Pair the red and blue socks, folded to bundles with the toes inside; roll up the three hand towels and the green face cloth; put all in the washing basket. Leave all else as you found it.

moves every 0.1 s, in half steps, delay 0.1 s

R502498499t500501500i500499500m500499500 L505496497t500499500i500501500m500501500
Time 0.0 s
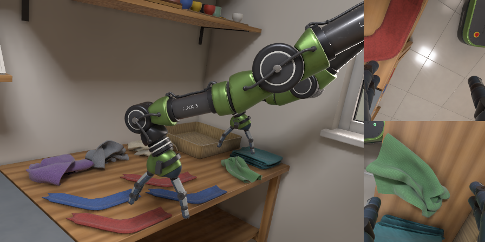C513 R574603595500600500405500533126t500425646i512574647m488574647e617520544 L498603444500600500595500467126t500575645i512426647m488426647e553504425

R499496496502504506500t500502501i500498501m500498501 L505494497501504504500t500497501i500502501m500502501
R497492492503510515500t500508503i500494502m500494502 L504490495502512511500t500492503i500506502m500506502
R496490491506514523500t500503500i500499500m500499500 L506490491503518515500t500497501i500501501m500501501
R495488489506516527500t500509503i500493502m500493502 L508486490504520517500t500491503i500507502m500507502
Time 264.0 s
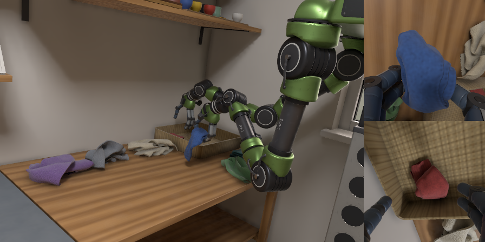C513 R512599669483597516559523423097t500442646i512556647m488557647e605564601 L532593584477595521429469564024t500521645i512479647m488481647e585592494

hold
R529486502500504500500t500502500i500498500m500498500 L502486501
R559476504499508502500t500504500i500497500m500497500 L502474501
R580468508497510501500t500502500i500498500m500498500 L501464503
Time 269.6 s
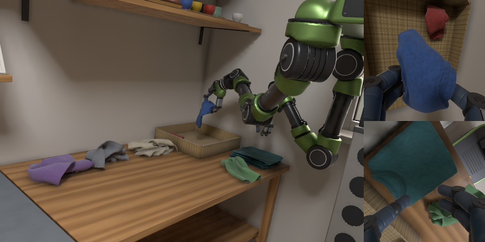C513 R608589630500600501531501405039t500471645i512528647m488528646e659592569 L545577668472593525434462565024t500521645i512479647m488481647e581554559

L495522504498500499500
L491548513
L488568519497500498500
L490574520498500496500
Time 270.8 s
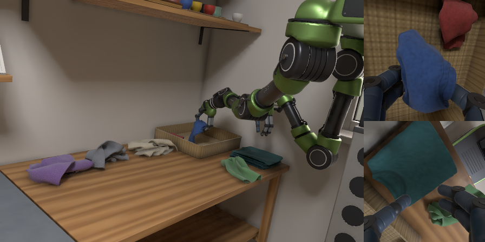C513 R608589630500600501531501405039t500471645i512528647m488528646e659592569 L538605669478596520430471566024t500521645i512479647m488481647e577550561

L477536462498498496500
L477534462498498496500
L479532463496498495500
L479530463496498495500
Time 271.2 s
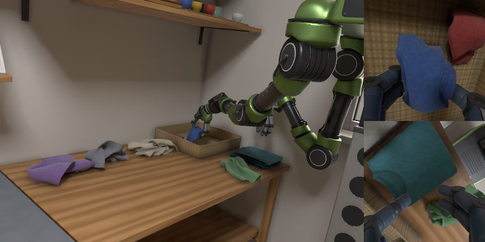C513 R608589630500600501531501405039t500471645i512528647m488528646e659592569 L534612664480596518429473565024t500521645i512479647m488481647e575555557

L479526463496498495500
L479524463496498495500
L479522465
L479520465498500496500
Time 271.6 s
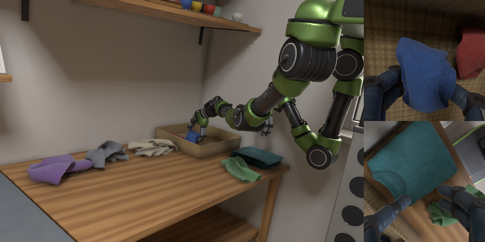C513 R608589630500600501531501405039t500471645i512528647m488528646e659592569 L531617658483597515428477565024t500521645i512479647m488481647e573560553

L478520464496500495500
L479516465
L487512475497500498500
hold
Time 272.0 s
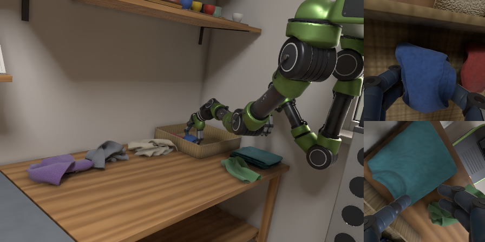C513 R608589630500600501531501405039t500471645i512528647m488528646e659592569 L527621651485598513427480565024t500521645i512479647m488481647e571563550

hold
hold
L499498497
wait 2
L500498496499500497500t500503500i500498500m500497500
L500500496t500507500i500495500m500493500
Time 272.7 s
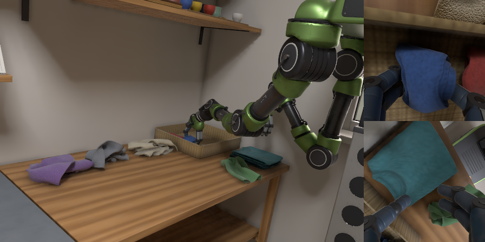C513 R608589630500600501531501405039t500471645i512528647m488528646e659592569 L526622651486598512427481566024t500521645i512479647m488481647e571564549

L500500496498502496500t500508500i500494500m500492500
L500502496t500506500i500494500m500493500
L500500496498500496500t500504500
L502500497t500504500i500495500m500495500
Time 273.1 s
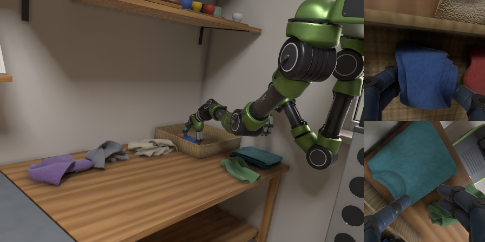C513 R608589630500600501531501405039t500471645i512528647m488528646e659592569 L526622650488599511427483566038t500528646i512473647m488473647e570563549

hold
hold
Li500499500
Lt500503500i500497500m500497500
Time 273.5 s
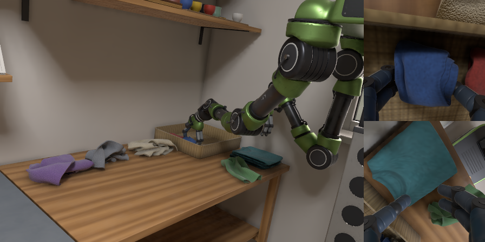C513 R608589630500600501531501405039t500471645i512528647m488528646e659592569 L527622650489599511427484566046t500532646i512468647m488469647e570563550

hold
L500498496i500498500
hold
Lt500503500i500497500m500497500
hold
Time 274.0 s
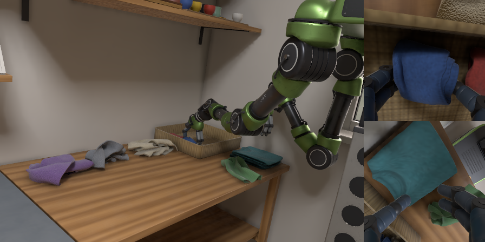C513 R608589630500600501531501405039t500471645i512528647m488528646e659592569 L527622650489599511427484566051t500535645i512466647m488466647e570563549

hold
Li500499500
Lt500503500i500497500m500497500
L502496497
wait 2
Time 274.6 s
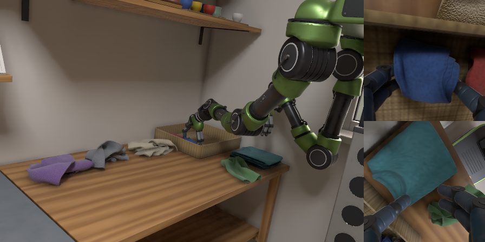C513 R608589630500600501531501405039t500471645i512528647m488528646e659592569 L527622650489599511427484566059t500539645i512462647m488462647e570563549

Lt500503500i500497500m500497500
hold
hold
hold
Lt500503500i500497500m500497500
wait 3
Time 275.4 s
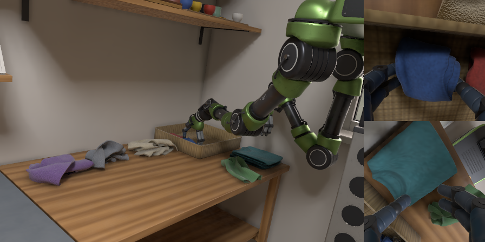C513 R608589630500600501531501405039t500471645i512528647m488528646e659592569 L527622650489599511427484566070t500544645i512457647m488457647e570563549

Lt500503500i500497500m500497500
L502496497
Lt500502500
hold
Lt500503500i500497500m500497500
hold
Lt500502500
hold
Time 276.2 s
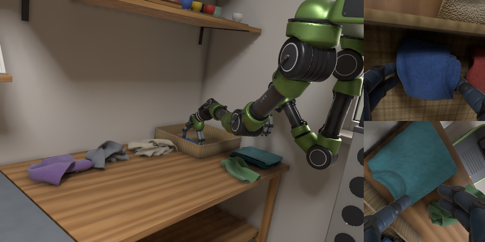C513 R608589630500600501531501405039t500471645i512528647m488528646e659592569 L527622650489599511427484566080t500549646i512452647m488453647e570564549

L500498496t500503500i500497500m500497500
hold
Lt500502500
hold
Lt500503500i500497500m500497500
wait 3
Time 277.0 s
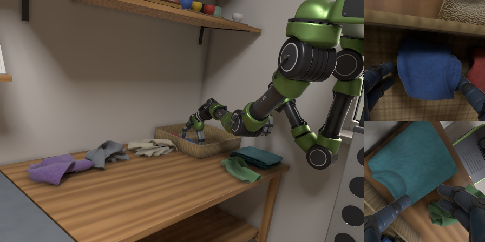C513 R608589630500600501531501405039t500471645i512528647m488528646e659592569 L527622650489599511427484566089t500554646i512448647m488448647e570564549

L502496497t500503500i500497500m500497500
hold
Lt500502500
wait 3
L499492497
L499482497
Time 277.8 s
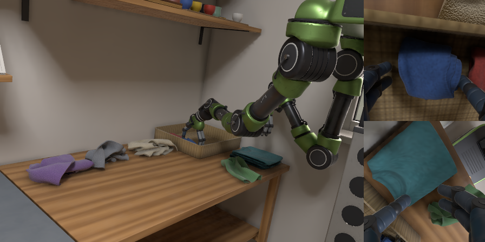C513 R608589630500600501531501405039t500471645i512528647m488528646e659592569 L527622650489599511427484566095t500557646i512445647m488445647e570564549

L502472497
L502466497
L502464497
L502464497
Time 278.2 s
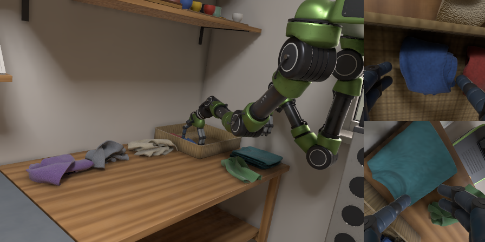C513 R608589630500600501531501405039t500471645i512528647m488528646e659592569 L527618650489599511427484566095t500557646i512445647m488445647e570564548

L506456499
L511442502502500504500
L514428504504500505500
L517422504506500506500
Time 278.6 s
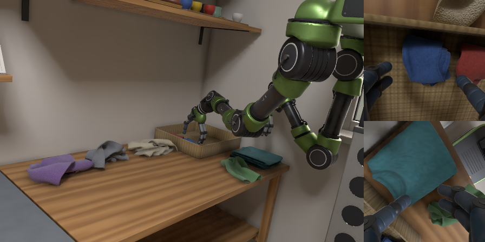C513 R608589630500600501531501405039t500471645i512528647m488528646e659592569 L528612650489599511427484566095t500557646i512445647m488445647e571564548

L515434502504500505500
L510460499
hold
hold
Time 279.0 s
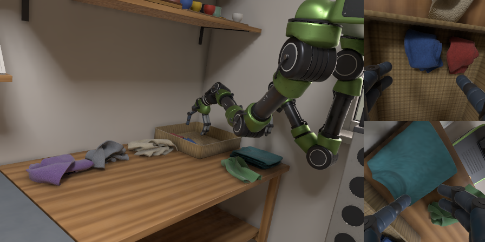C513 R608589630500600501531501405039t500471645i512528647m488528646e659592569 L531600651485598514427480566095t500557646i512445647m488445647e572564549

hold
R501500491t500501500i500499500 L507488471502500501500t500496500i500503500m500503500
R500504486500498500500 L514478445t500491500i500508500m500508500
R497506482498496499500t500504499i500497499m500498500 L520474425t500497500i500502500m500501500
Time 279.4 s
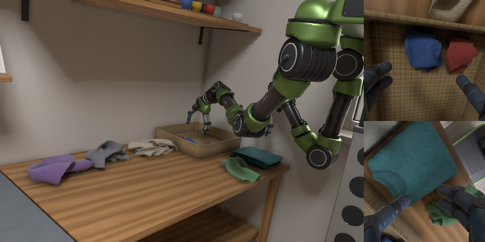C513 R608589630500600501531501405039t500471645i512528647m488528646e659592569 L531599650485598514427480566094t500556646i512445647m488445647e573565548

R497506479498494499500t500501500i500499500 L524476418t500490500i500508500m500507500
R493508477500490500500t500503500i500497500 L531484415498500499500t500496500i500504500m500504500
R493510474500488500500t500499500i500501500m500501500 L537492412497500498500t500492500i500508500m500511500
R491512473500484500500i500500501m500499500 L543498411496500495500m500504500
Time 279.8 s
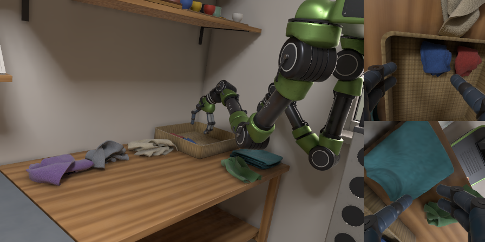C513 R607590627500600500534500406035t500474645i512526646m488526646e661593567 L535595637484598515428479566077t500547646i512453647m488452647e576574538

R489512472500484500500t500499500i500501500 L548502410496500495500t500495500i500505500m500504500
R489514469499484502500 L551504409494500494500t500495500i500505500m500505500
R489514469499484502500i500499499m500501500 L552506407t500495500i500505500
R489512469500484500500t500503500i500496500m500498500 L552506407493500496500t500495500i500505500m500505500
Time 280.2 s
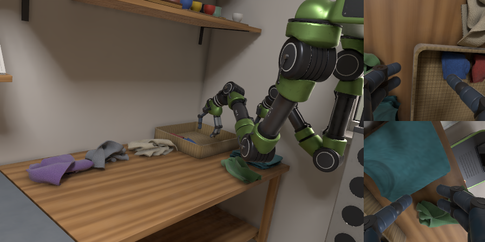C513 R606593623501600500542500409036t500473645i512526647m488526646e664593565 L542595623486598513427481566067t500542646i512458647m488457647e579582527

R489512469500484500500t500501500i500499500m500499500 L550506406t500495500i500505500m500505500
R489512469500482500500t500503500i500498500m500498500 L552506407494500494500t500495500i500505500m500505500
R489514469500482500500t500500501i500501500 L552506407t500495500i500505500m500505500
R489514469500484500500 L551506409494500494500t500495500i500505500m500506500
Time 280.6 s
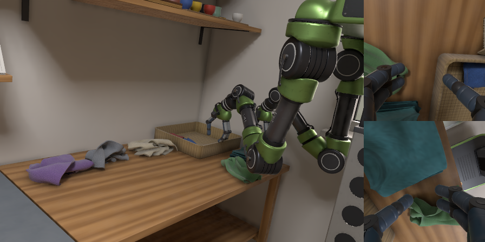C513 R604595618500600500552500414032t500475645i512524646m488525646e667592562 L552596606489599510427485566054t500535646i512464647m488464647e583587515

R489514469500484500500t500501500i500499500m500501500 L551506409t500495500i500506500m500506500
R489514469499484502500t500500499i500499500m500500501 L550506411494500494500t500495500i500506500m500506500
R489516469499484502500 L548510414494500494500t500495500i500506500m500506500
R487518465500484500500t500499500m500499500 L542516423493500493500t500496499i500503499m500504499
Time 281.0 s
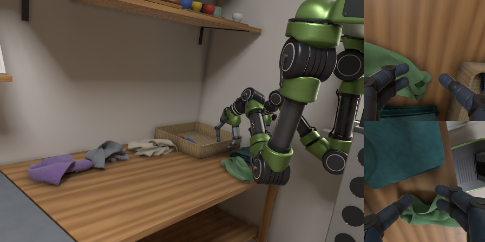C513 R602598613501600500559499419032t500475646i512524646m488524646e671592560 L559597592491599508427488567043t500530646i512469647m488470647e587591502

R486522463500482500500 L535524430491500492500t500491497i500507498m500507498
R484526459500482500500i500501500 L533530438490500489500t500498499i500502499m500502499
R483524460499484502500 L528530445490500489500t500495499i500504499m500504499
R489518472 L519522462493500493500t500501501i500499501m500500501
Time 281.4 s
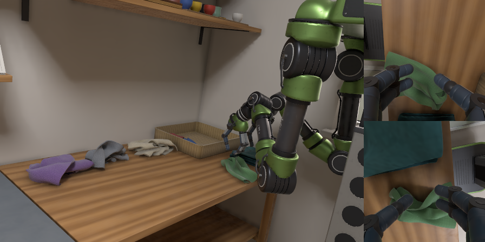C513 R599602607501600500568499427032t500475645i512523646m488524646e675592559 L567601577496600504426495567029t500522644i512476646m488477646e588592491

R496508483502494501500 Lt500497500i500502500m500503500
Lt500503501i500499501m500499501
Lt500503501
hold
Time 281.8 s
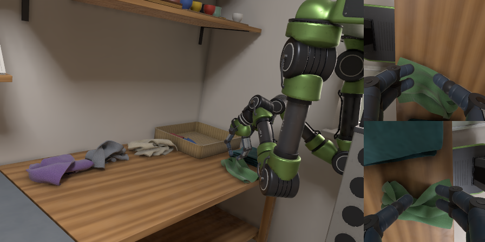C513 R597604603500600500572500430032t500475645i512524646m488524646e677591559 L570604573500600501426499567027t500521644i512477646m488478646e588593487

hold
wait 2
R503500499 L501500498
hold
hold
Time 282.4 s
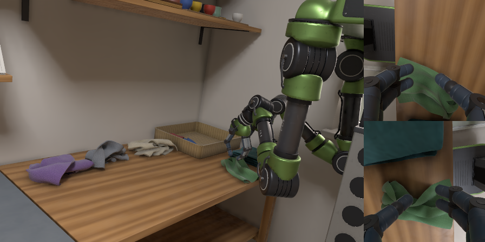C513 R598604603500600500572500430032t500475645i512524646m488524646e678591559 L570604573500600500426499567031t500525645i512476647m488477647e588593487

hold
R510524478495500504500t500501500 L524526489503500495500t500499500m500501500
R516550456491500506500t500504499i500497499m500497499 L543552480507500493500t500499500
R523568441489500510500t500502500i500498500m500498500 L555570473510500492500t500496499i500503499m500503499
R523570441489500510500t500504499i500497500m500497500 L552570474510500492500t500499500i500502500m500501500
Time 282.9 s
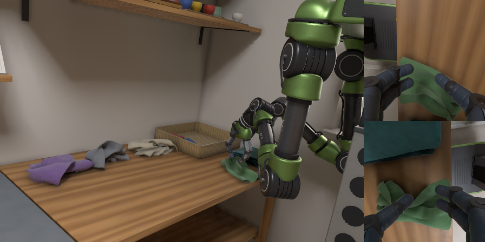C513 R599608600499600498572499430031t500476645i512524646m488523646e682590557 L573608572502600502426500567030t500524645i512476647m488477647e589593483

R519562452493500507500t500500501i500499501m500500501 L542562479507500493500t500497499m500502499
R512554467 L529552488t500501500m500499500
R506544480 L518544495
R502538489 L509538496
